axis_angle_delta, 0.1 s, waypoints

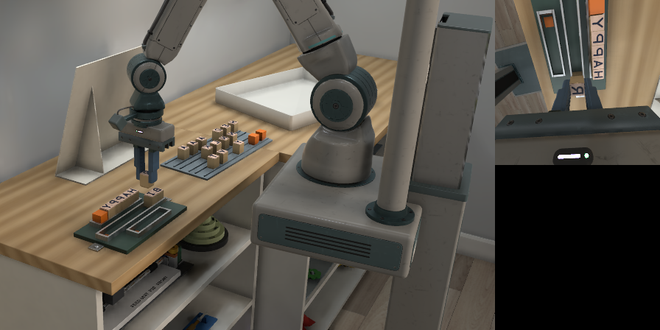R 441 116 891, 0 1 -100, 99 -14 0, 21. Base. Camera -175 1294 1505, 29 -87 -40, -94 -34 5

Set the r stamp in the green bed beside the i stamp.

position: 0.2 1.1 -1.3; rotation: -0.10 -0.12 0.99 0.4; gripper: 1.3
base: 0.0 0.0 0.0
